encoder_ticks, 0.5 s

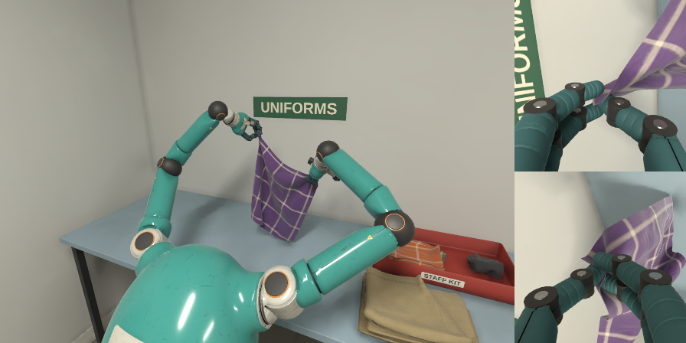R joints 153 84 -77 102 101 -71 -115, 582 -161 353, 66 37 -65, -75 26 -61, 0, tips 0 -4 146, 12 1 147, -12 5 147. L joints 155 59 -57 78 -105 90 -140, 609 100 509, 85 -22 -49, -47 12 -87, 0, tips 0 4 146, 12 -5 147, -12 -3 147. Torso joints 303. Base. Camera -442 -457 735, 84 45 -32, 46 -89 -3
3789,3000,1172,3204,3197,1238,737,0,0,-4,146,12,1,147,-12,5,147,3816,2715,1404,2937,856,3078,451,0,0,4,146,12,-5,147,-12,-3,147,303,0,0,2048

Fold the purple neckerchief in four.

3792,2850,1283,3066,3027,1009,638,0,0,14,137,12,-12,140,-12,-9,141,3796,2745,1371,2978,858,3164,537,0,0,-11,139,12,7,142,-12,8,142,304,0,0,2048
